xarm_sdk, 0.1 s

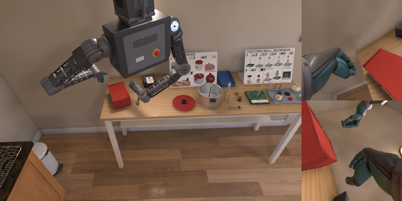R 286 -71 133, 74 -41 -53, 67 40 62, 32, tips 15 22 124, 21 69 125, 4 71 125, -12 70 122. L 419 145 201, 8 -3 -100, -90 44 -8, 0, tips 14 -44 124, 22 -53 126, 5 -53 125, -12 -51 122. Base. Camera -943 488 1221, 63 -36 -69, -54 -84 -6
right.set_servo_cartesian([286.0, -70.7, 132.9, 130.6, 35.0, 87.1])
right.set_gripper_position(287)
right.move_thumb(15.0, 22.5, 124.0)
right.move_index(20.9, 68.9, 125.5)
right.move_middle(4.0, 70.9, 125.3)
right.move_ring(-12.2, 69.9, 121.8)
left.set_servo_cartesian([419.0, 145.5, 201.1, -175.5, 0.6, -116.1])
left.set_gripper_position(0)
left.move_thumb(14.3, -43.8, 123.8)
left.move_index(21.8, -53.1, 125.8)
left.move_middle(4.6, -52.8, 124.9)
left.move_ring(-12.5, -51.0, 121.5)
base.move(0.0, 0.0, 0.0)

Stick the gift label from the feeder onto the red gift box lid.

right.set_servo_cartesian([278.2, -128.7, 125.0, 125.6, 26.0, 70.0])
right.set_gripper_position(248)
right.move_thumb(15.0, 26.5, 123.0)
right.move_index(20.9, 65.9, 124.5)
right.move_middle(4.0, 68.9, 124.3)
right.move_ring(-12.2, 69.0, 121.8)
left.set_servo_cartesian([419.1, 145.6, 200.9, -175.5, 0.7, -116.0])
left.move_thumb(14.5, -46.7, 122.8)
left.move_index(21.4, -50.3, 125.0)
left.move_middle(4.7, -52.5, 124.8)
left.move_ring(-12.5, -51.3, 121.5)
base.move(-0.1, -0.1, 0.0)
